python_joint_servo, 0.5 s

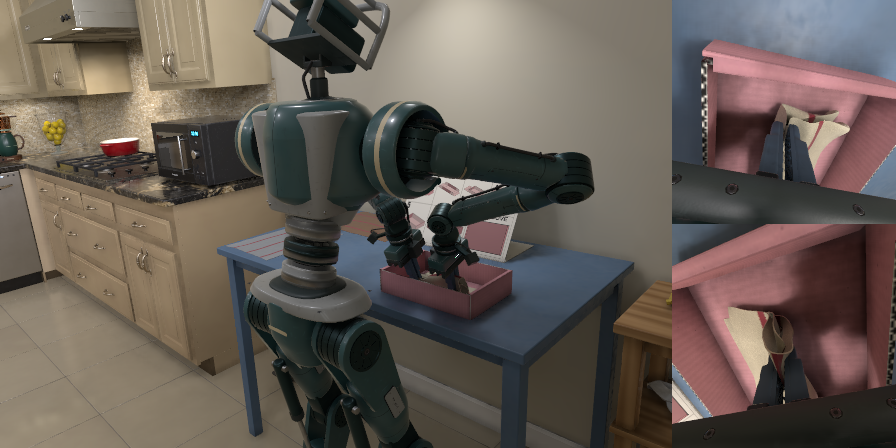R joints 74 40 -119 128 33 -68 17, 333 -121 837, 33 8 -94, -94 2 -33, 4. L joints 72 13 -115 116 40 -77 27, 318 -11 839, 33 -9 -94, 94 2 33, 5. Torso joints 455. Base. Camera -713 -828 1374, 65 71 -28, 72 -69 -7
right.servo_j([1.294, 0.694, -2.077, 2.229, 0.573, -1.187, 0.291])
right.gripper.move(0.004)
left.servo_j([1.254, 0.224, -1.999, 2.030, 0.694, -1.345, 0.474])
left.gripper.move(0.005)
torso.move(0.455)
base.move(0.000, 0.000, 0.000)

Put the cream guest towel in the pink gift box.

right.servo_j([1.281, 0.689, -2.083, 2.230, 0.547, -1.202, 0.305])
right.gripper.move(0.001)
left.servo_j([1.242, 0.214, -2.005, 2.022, 0.685, -1.356, 0.487])
left.gripper.move(0.000)
